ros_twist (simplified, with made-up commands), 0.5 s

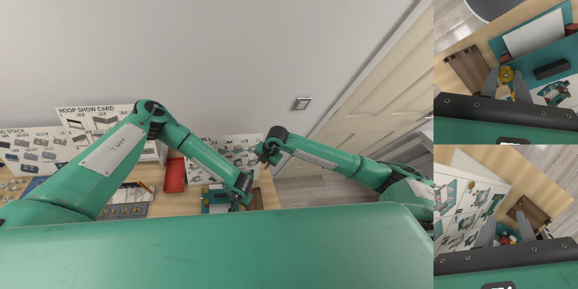R 447 -251 199, 0 1 -100, -72 -70 0, 37. L 305 -105 126, 1 -1 -100, 60 80 0, 26. Base. Camera 129 -6 837, 58 -4 -82, -6 -100 0

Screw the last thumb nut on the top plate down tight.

right_twist: {linear: {x: 0.000, y: 0.000, z: 0.000}, angular: {x: 0.00, y: 0.00, z: 0.00}}
right_gripper: {position: 0.037}
left_twist: {linear: {x: 0.001, y: -0.001, z: 0.000}, angular: {x: 0.00, y: 0.00, z: -0.65}}
left_gripper: {position: 0.000}
cmd_vel: {linear: {x: 0.000, y: 0.000}, angular: {z: 0.000}}
